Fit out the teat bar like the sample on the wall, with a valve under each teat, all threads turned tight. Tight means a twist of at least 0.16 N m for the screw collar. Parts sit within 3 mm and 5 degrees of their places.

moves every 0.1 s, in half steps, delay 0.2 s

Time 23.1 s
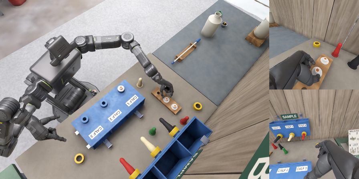C564 R423704299559577526541500409072t515488623i515606624m506544575r490540567l479539560e346732284 L567779375511575435401500484022t515479624i515428625m506456574r490460566l478461560e495747470

L500506500
hold
hold
hold
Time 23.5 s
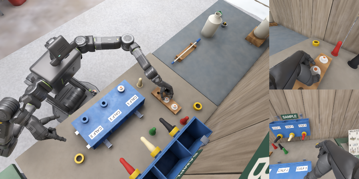C564 R422704299559577526541500409072t515488623i515606624m506544575r490540567l479539560e346732284 L567782373511575435401500484022t515479624i515428625m506456574r490460566l478461560e495748469

Lt500495500i500505500
L497500503
Li500505500
Lt500496500i500505500
Lt500496500i500505500
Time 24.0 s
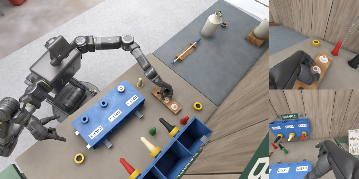C564 R422704299559577526541500409072t515488623i515606624m506544575r490540567l479539560e346732284 L567782373511575435401500484016t515475624i515432626m506456574r490460566l478461560e495748469

Li500506500
Lt499496500i500506500
Lt500497499i500504498
Lt500492498i501509497m500500498r500500498l500499498
Lt501487496i502514495m500500497r500500497l501500497
